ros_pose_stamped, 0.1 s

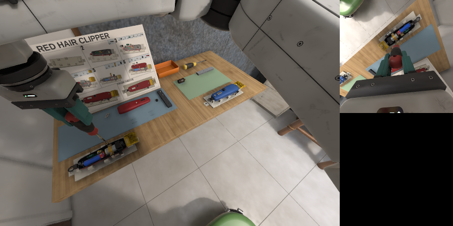R 751 290 1061, -1 0 -100, 40 91 0, 31. Base. Head -28 54. Camera 507 161 1304, 51 -27 -81, -47 -88 0
pose: {position: {x: 0.7512, y: 0.2902, z: 1.0610}, orientation: {x: -0.207, y: -0.978, z: 0.001, w: 0.005}}
gripper: {position: 0.0312}
base: {forward: 0.0000, left: 0.0000, turn_left: 0.000}
head: {pan: -0.488, tilt: 0.950}

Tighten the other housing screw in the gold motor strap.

pose: {position: {x: 0.7517, y: 0.2912, z: 1.0611}, orientation: {x: 0.047, y: -0.999, z: 0.002, w: 0.005}}
gripper: {position: 0.0259}
base: {forward: -0.0001, left: 0.0001, turn_left: 0.000}
